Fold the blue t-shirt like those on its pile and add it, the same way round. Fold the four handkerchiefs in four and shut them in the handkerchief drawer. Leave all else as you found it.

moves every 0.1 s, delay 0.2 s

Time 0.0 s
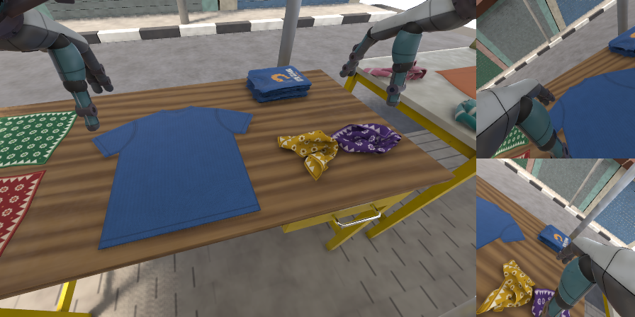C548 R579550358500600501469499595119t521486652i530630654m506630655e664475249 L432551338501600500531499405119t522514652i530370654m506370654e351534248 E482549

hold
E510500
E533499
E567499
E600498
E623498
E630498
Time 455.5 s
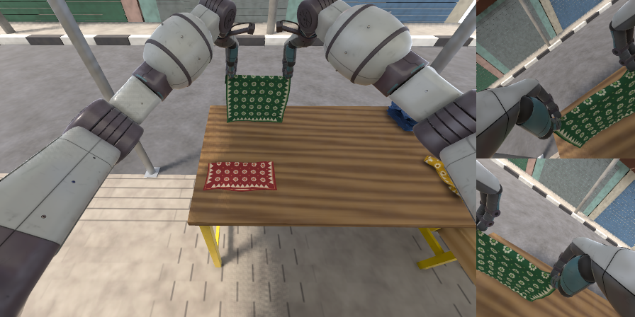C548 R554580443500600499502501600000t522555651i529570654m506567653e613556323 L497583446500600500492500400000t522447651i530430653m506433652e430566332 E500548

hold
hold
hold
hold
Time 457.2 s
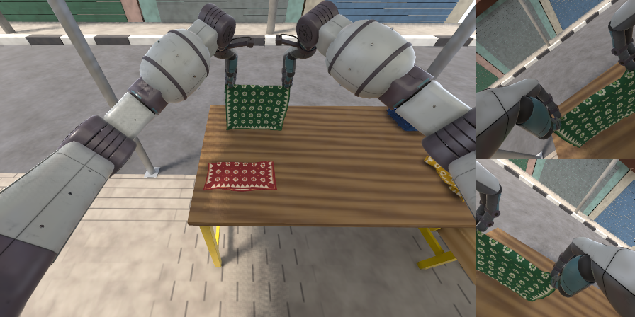C548 R553587434500600500502500600000t521555651i529570654m506567653e618561318 L496590437500600500492500400000t522447651i530430653m506433652e424574328 E500548

R499515483 L499516483
R499517483 L499517484
R499517483 L499517484
R499516483 L499517483
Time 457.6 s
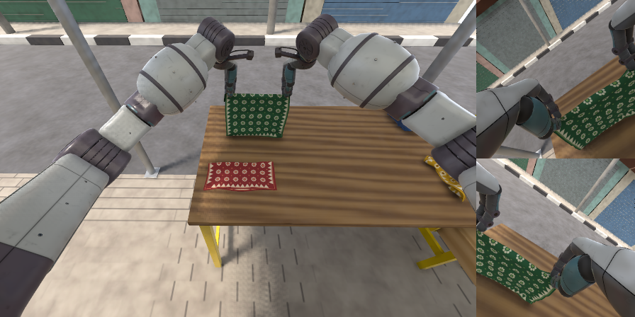C548 R553593427500600500502500600000t521555651i529570654m506567653e623564315 L496596430500600500492500400000t522447651i530430653m506433652e420581325 E500548

R499517483 L498517483e488512491
R499517484 L499517483e488511491
R499517483 L499516484
R499516483 L499517484
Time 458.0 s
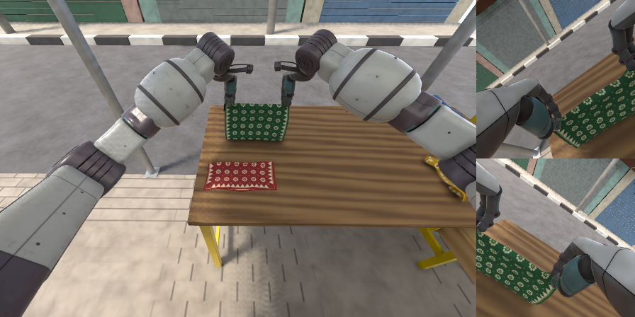C548 R552600420500600500502500600000t521555651i529570654m506567653e627568310 L495603423500600500492500400000t522447651i530430653m506433652e415586321 E500548

R499516483 L499517483
R499517483e509505490 L499518482
R500517483 L499517482
R500517482 L499517482
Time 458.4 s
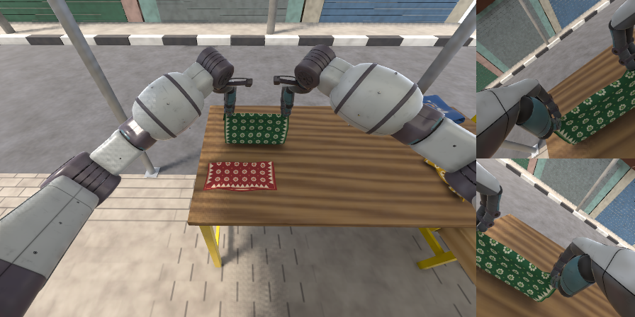C548 R552607412500600500502500600000t521555651i529570654m506567653e631572306 L495610416500600500492500400000t522447651i530430653m506433652e411592316 E500548

R499519481 L500518482
R499517482 L499518483
R500518483 L499517484
R499516487 L499516487
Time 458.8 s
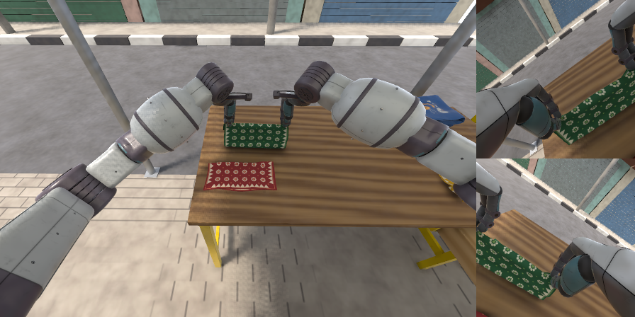C548 R552614405500600500502500600000t521555651i529570654m506567653e635575301 L495618408500600500492500400000t522447651i530430653m506433652e408597312 E500548

R499514492 L499514491
R500509497 L500509496
hold
hold
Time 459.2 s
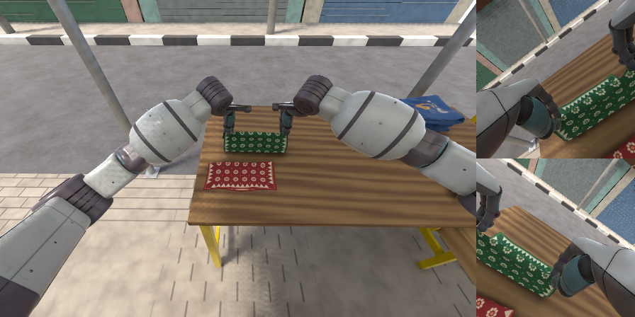C548 R551620400500600500502500600000t521555651i529570654m506567653e637578298 L494624403500600500492500400000t522447651i530430653m506433652e405602307 E500548

hold
hold
hold
R500503494 L498504495
R500506489501501500500 L496508490e491503493
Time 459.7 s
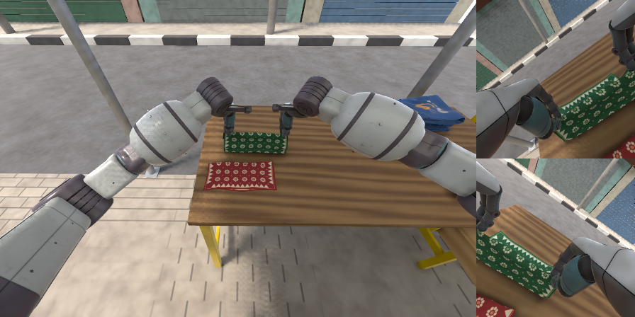C548 R551621400500600499502501600000t521555651i529570654m506567653e637578298 L494624403500600500492500400000t522447651i530430653m506433652e405602307 E500548

R500508486 L496510487e489504491
R499507488 L496507489501500499500
R500506496504500500500 L497505497504500499500
R501504505507500500500e504501495 L498503505507499500500
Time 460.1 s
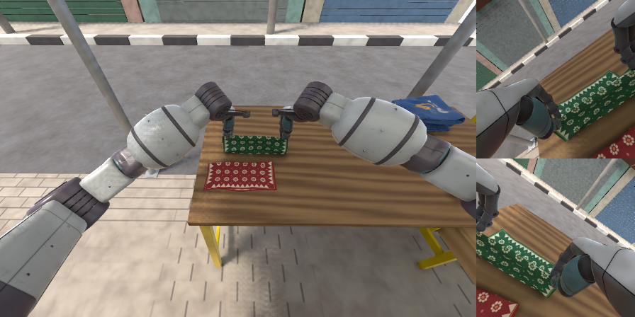C548 R551623397500600500503500600000t522555651i529570654m506567653e638580295 L493627400500600500492500400000t522447651i530430653m506433652e403603305 E500548

R502502510509500499500 L500502508509499500500
R502501511510500499500 L500502509510500500500
R501506512511500499500 L500504511511500499500
R501508516512500499500 L500506514512500499500
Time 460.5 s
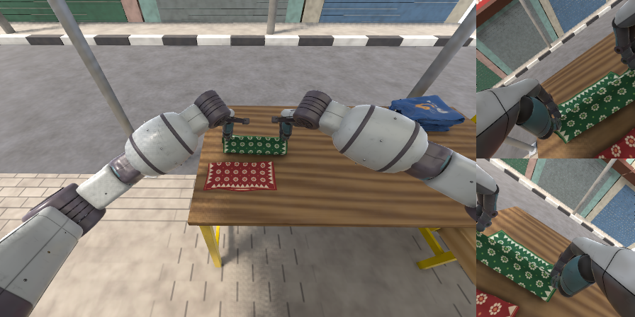C548 R551624398500600509503491600000t522555651i529570654m506567653e640581293 L493628401501600509493509401000t522447651i530430653m506433652e401605302 E500548

R502511517512500499500 L500509516512500499500
R502512518513500500500 L500510517513500500500
R502515518513500500500 L500512516512500500500
R502517517512500499500 L500514516512500499500
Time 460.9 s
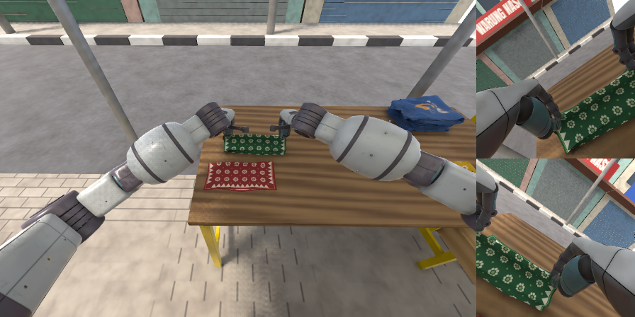C548 R552627404501597524503476597000t522555650i529570654m506567653e639585291 L493630407502597524493524403000t522447651i530431653m506433652e400609299 E500548

R502517517512500499500e494515496 L500513517512500499500e502510492
R501517516511500499500 L500514516511500499500
R501515512508500499500 L500512513508500500500
R501512508 L499510508504500500500
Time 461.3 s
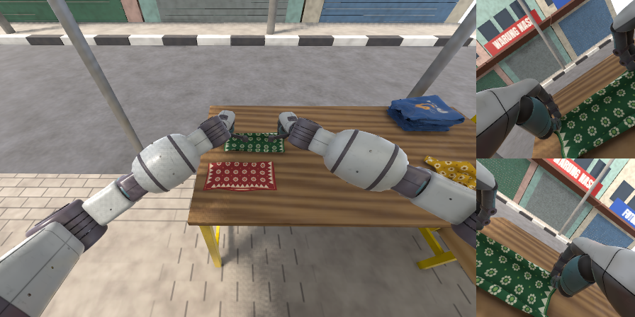C548 R552633412502592540502460592000t522555650i529570654m506567653e637591289 L494635414502592539493540408000t522447651i530431653m506433652e401613295 E500548

R502510506502500500500 L500507506502500500500
R501509505502500500500 L499507505502500500500
R501506504
hold
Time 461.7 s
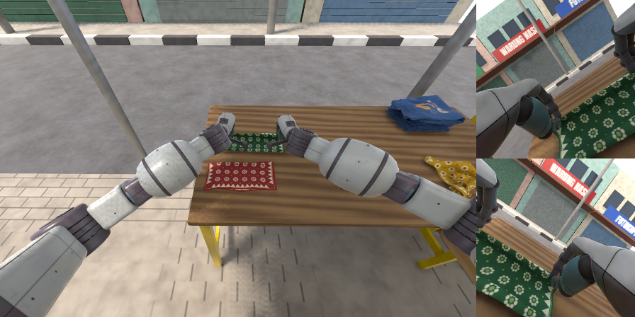C548 R552638416502589546502454589000t522555650i529570654m506567653e635595288 L494639418503589546493546411000t522447651i530431653m506433652e403615294 E500548

hold
hold
hold
R501502499496501500500 L500503500496499500500
R500504498492500501500 L500506499492499500500
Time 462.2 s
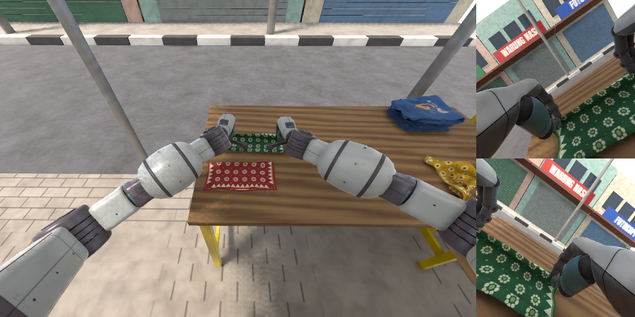C548 R552640417502588547502453588000t522555650i529570654m506567653e634596288 L494640419503588547493547412000t522447651i530431653m506433652e403616294 E500548

R500505498490500501500 L501507499491500501500
R500505498490500500500e499489509 L501507498490500501500
R500504498489500500500e498487511 L501505498489500501500
R500501500488500501500e497487513 L500502499488500501500
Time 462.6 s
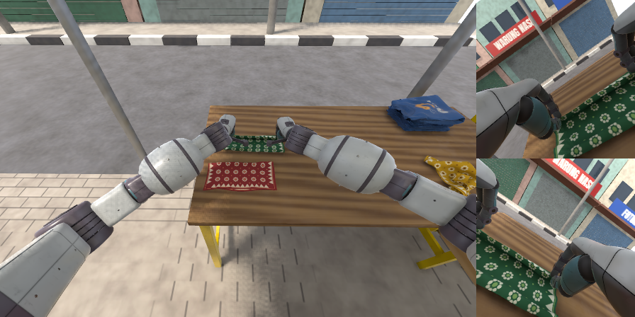C548 R552642416502593537503463593000t521555650i529570654m506567653e634595290 L494643418502593538493538408000t522447651i530431653m506433652e404615296 E500548

R500501501487500501500 L500503500487500501500
R500501501487500501500 L500502501486500500500e506486516
R500501501487500500500 L500501501486500500500
R499501501487500500500 L500502501488500501500
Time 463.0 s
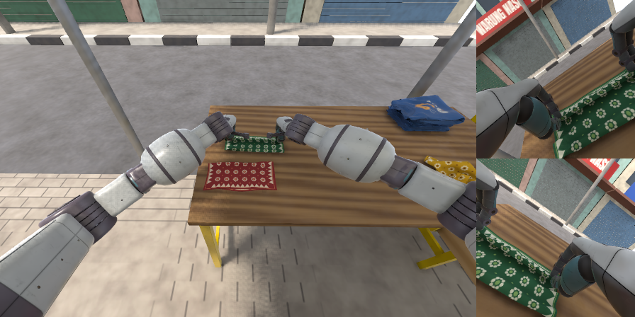C548 R552643415501598521503479598000t521555650i529570654m506567653e633590295 L494645417501598521493521403000t522447651i530431653m506433652e406611300 E500548

L500502500492500501500
R500499500497500500500
R500500499
hold
